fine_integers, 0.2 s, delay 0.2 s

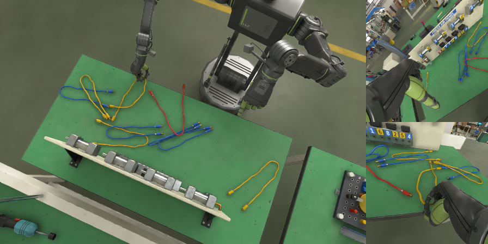R 544 -405 879, 14 41 -90, 95 -33 0, 0, tips 18 37 107, 19 52 109, 7 45 62, -10 43 55, -22 42 50. L 543 117 1272, 0 0 -100, -100 0 0, 72, tips 15 12 123, 15 -106 124, 6 -43 74, -10 -40 66, -21 -39 60. Base. Camera 910 53 2110, -21 -12 -97, -50 87 0
54407,-40532,87867,-23081,-16445,-5184,0,1773,3729,10705,1899,5150,10881,677,4538,6187,-998,4338,5523,-2198,4191,5035,54347,11719,127153,22214,-22212,-39,7172,1512,1230,12298,1541,-10552,12378,598,-4331,7424,-977,-4028,6627,-2149,-3900,5984,0,0,0

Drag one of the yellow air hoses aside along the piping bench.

54165,-40997,85297,-23400,-16081,-5214,58,1970,5059,9898,2205,3858,9976,677,4538,6287,-1009,4294,5510,-2230,4165,5076,54322,11732,127159,22213,-22209,-44,7156,1503,1196,12309,1547,-10565,12408,592,-4309,7487,-979,-4034,6608,-2132,-3900,5978,0,-1,0
